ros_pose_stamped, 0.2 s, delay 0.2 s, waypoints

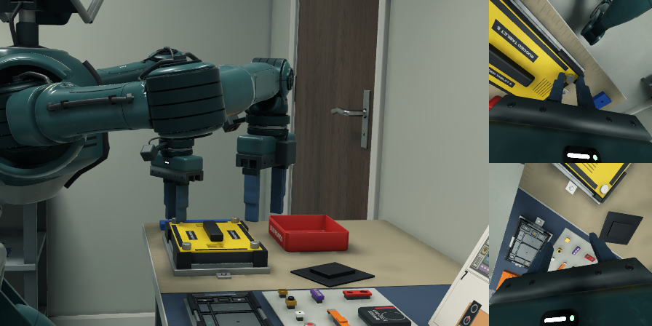R 411 -204 133, 0 0 -100, 67 74 0, 70. L 300 107 59, 1 1 -100, -55 83 0, 23. Base. Camera 160 -1318 371, 19 97 -14, 98 -19 3
right_pose: {position: {x: 0.4109, y: -0.2037, z: 0.1334}, orientation: {x: 0.358, y: 0.934, z: -0.001, w: 0.000}}
right_gripper: {position: 0.0696}
left_pose: {position: {x: 0.3001, y: 0.1072, z: 0.0594}, orientation: {x: -0.288, y: 0.958, z: 0.001, w: 0.005}}
left_gripper: {position: 0.0230}
base: {forward: 0.0000, left: 0.0000, turn_left: 0.000}

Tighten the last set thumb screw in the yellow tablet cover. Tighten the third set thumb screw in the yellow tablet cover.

right_pose: {position: {x: 0.4111, y: -0.2036, z: 0.1334}, orientation: {x: 0.362, y: 0.932, z: -0.002, w: 0.000}}
left_pose: {position: {x: 0.3000, y: 0.1072, z: 0.0566}, orientation: {x: -0.288, y: 0.958, z: 0.001, w: 0.006}}
base: {forward: -0.0001, left: -0.0001, turn_left: 0.000}
